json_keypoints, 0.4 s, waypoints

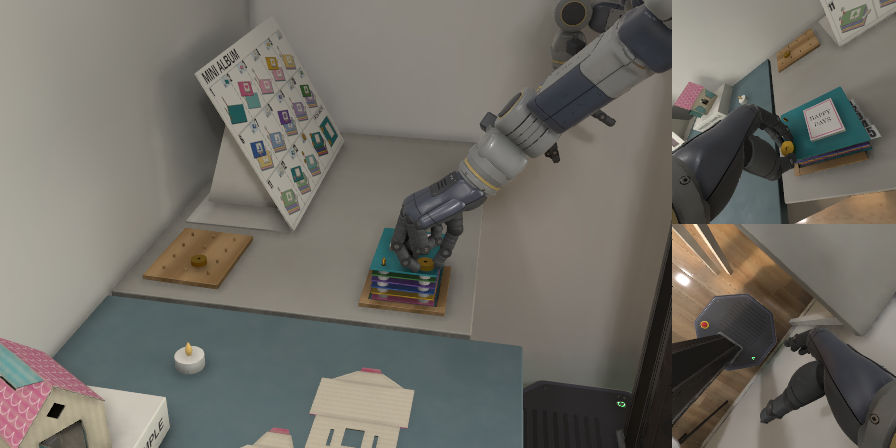R 101 -168 878, -65 4 -76, 76 7 -64, 96, tips 15 -12 123, 21 106 124, 4 106 125, -13 107 122, -28 104 102. L 341 335 872, 2 1 -100, -98 -20 -2, 16, tips 16 -31 124, 24 -62 125, 7 -62 125, -10 -42 56, -22 -41 51. Base. Camera 273 1249 1401, 19 -87 -46, -98 -21 0
{"right": {"points": [178.7, -173.4, 969.6, 56.9, -172.5, 915.5, 145.4, -164.0, 840.9], "thumb": [14.9, -12.0, 123.1], "index": [21.1, 105.7, 124.2], "middle": [3.9, 106.3, 125.3], "ring": [-12.5, 106.7, 121.6], "little": [-28.2, 104.4, 102.2]}, "left": {"points": [339.0, 333.9, 992.0, 323.4, 331.0, 871.7, 358.7, 338.3, 872.3], "thumb": [16.1, -31.1, 123.6], "index": [24.3, -61.9, 125.2], "middle": [6.5, -62.1, 125.4], "ring": [-10.3, -41.7, 56.4], "little": [-21.7, -41.3, 51.4]}, "base": [0.0, 0.0, 0.000]}

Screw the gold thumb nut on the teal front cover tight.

{"right": {"points": [179.7, -173.8, 969.7, 57.9, -172.8, 915.6, 146.3, -164.4, 841.0]}, "left": {"points": [339.8, 337.6, 990.8, 333.8, 342.2, 870.6, 350.2, 329.8, 871.1], "thumb": [16.3, -45.6, 119.2], "index": [22.6, -54.3, 123.2], "middle": [6.3, -55.5, 122.5], "ring": [-10.3, -43.7, 55.3], "little": [-21.3, -41.3, 51.4]}}
